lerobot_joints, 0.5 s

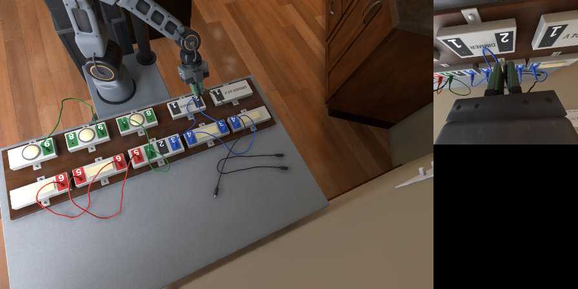R joints -66 -4 135 -36 42 87, 263 275 93, 45 3 -89, -8 100 0, 11. Torso joints 403. Base. Camera 774 31 867, -33 26 -91, 41 91 11
{"j1.pos": -66.3, "j2.pos": -4.3, "j3.pos": 134.5, "j4.pos": -36.4, "j5.pos": 42.4, "j6.pos": 87.3, "grip.pos": 12, "t1.pos": 403.3, "forward.pos": 0.0, "left.pos": 0.0, "turn_left.pos": 0.0}

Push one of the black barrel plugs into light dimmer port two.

{"j1.pos": -66.4, "j2.pos": -0.2, "j3.pos": 136.1, "j4.pos": -40.6, "j5.pos": 38.0, "j6.pos": 92.9, "grip.pos": 0, "t1.pos": 403.3, "forward.pos": 0.0, "left.pos": 0.0, "turn_left.pos": 0.0}
